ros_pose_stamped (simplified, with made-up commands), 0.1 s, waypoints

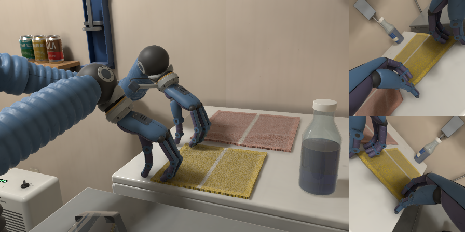R 714 165 16, 2 6 -100, 98 17 3, 36, tips 15 16 144, 23 67 142, 6 66 142, -10 68 137. L 711 346 21, 3 -5 -100, -99 14 -4, 36, tips 15 -16 145, 23 -67 142, 6 -67 142, -10 -68 137. Camera 1053 -429 371, -41 86 -31, 91 42 -5
right_pose: {position: {x: 0.7140, y: 0.1654, z: 0.0157}, orientation: {x: -0.643, y: -0.765, z: -0.030, w: 0.009}}
right_gripper: {position: 0.0357}
right_thumb: {thumb_x: 0.0147, thumb_y: 0.0159, thumb_z: 0.1443}
right_index: {index_x: 0.0227, index_y: 0.0668, index_z: 0.1420}
right_middle: {middle_x: 0.0058, middle_y: 0.0665, middle_z: 0.1415}
right_ring: {ring_x: -0.0104, ring_y: 0.0679, ring_z: 0.1374}
left_pose: {position: {x: 0.7105, y: 0.3456, z: 0.0214}, orientation: {x: 0.654, y: -0.755, z: 0.030, w: 0.007}}
left_gripper: {position: 0.0361}
left_thumb: {thumb_x: 0.0149, thumb_y: -0.0159, thumb_z: 0.1447}
left_index: {index_x: 0.0231, index_y: -0.0671, index_z: 0.1419}
left_middle: {middle_x: 0.0058, middle_y: -0.0670, middle_z: 0.1419}
left_ring: {ring_x: -0.0103, ring_y: -0.0680, ring_z: 0.1374}

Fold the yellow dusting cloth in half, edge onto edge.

right_pose: {position: {x: 0.7143, y: 0.1651, z: 0.0137}, orientation: {x: -0.646, y: -0.762, z: -0.030, w: 0.010}}
right_gripper: {position: 0.0367}
right_thumb: {thumb_x: 0.0141, thumb_y: 0.0152, thumb_z: 0.1444}
right_index: {index_x: 0.0229, index_y: 0.0667, index_z: 0.1420}
right_middle: {middle_x: 0.0059, middle_y: 0.0662, middle_z: 0.1421}
right_ring: {ring_x: -0.0104, ring_y: 0.0679, ring_z: 0.1375}
left_pose: {position: {x: 0.7103, y: 0.3462, z: 0.0206}, orientation: {x: 0.654, y: -0.755, z: 0.029, w: 0.011}}
left_gripper: {position: 0.0354}
left_thumb: {thumb_x: 0.0149, thumb_y: -0.0158, thumb_z: 0.1447}
left_index: {index_x: 0.0235, index_y: -0.0670, index_z: 0.1421}
left_middle: {middle_x: 0.0058, middle_y: -0.0662, middle_z: 0.1421}
left_ring: {ring_x: -0.0103, ring_y: -0.0679, ring_z: 0.1374}
